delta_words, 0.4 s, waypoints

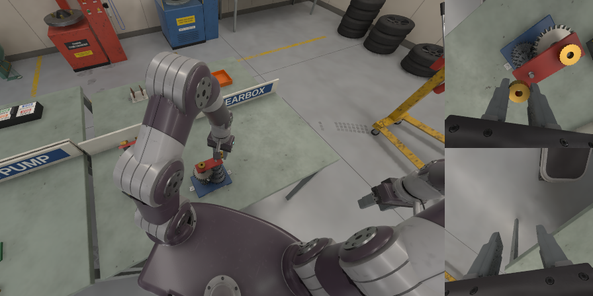R 493 579 159, 1 100 0, -99 1 10, 54. L -7 637 387, -1 100 0, -94 -1 33, 30. Base. Camera 1689, 0 83 55, 100 0 0

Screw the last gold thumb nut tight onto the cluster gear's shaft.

R right 0 L left 22 down 11 near 7 close 30 B500500500
